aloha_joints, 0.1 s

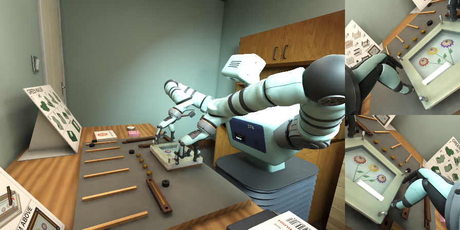R joints 126 78 -91 137 -137 84 -108, 499 -134 876, 1 10 -99, 100 0 2, 37, tips 10 5 104, 11 73 105, 5 37 61. L joints 139 59 -101 130 -133 81 -94, 499 52 874, 1 -10 -100, -100 0 -1, 38, tips 10 -5 105, 11 -74 105, 5 -37 61. Torso joints 86. Base. Camera 783 514 1131, -43 -88 -19, -90 43 5
[2.427, 1.034, -1.771, 2.272, -2.319, 1.409, -1.639, 0.47, 0.010, -0.005, 0.105, 0.011, -0.074, 0.105, 0.005, -0.037, 0.061, 2.207, 1.359, -1.591, 2.395, -2.385, 1.464, -1.889, 0.46, 0.010, 0.005, 0.104, 0.011, 0.073, 0.105, 0.005, 0.037, 0.061, 0.086, 0.000, 0.000, 0.000]

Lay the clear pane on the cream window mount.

[2.427, 1.056, -1.773, 2.283, -2.318, 1.402, -1.650, 0.55, 0.013, 0.000, 0.105, 0.013, -0.079, 0.105, 0.005, -0.037, 0.062, 2.210, 1.379, -1.600, 2.397, -2.374, 1.447, -1.901, 0.54, 0.013, 0.000, 0.104, 0.012, 0.078, 0.105, 0.005, 0.037, 0.062, 0.086, 0.000, 0.000, 0.000]
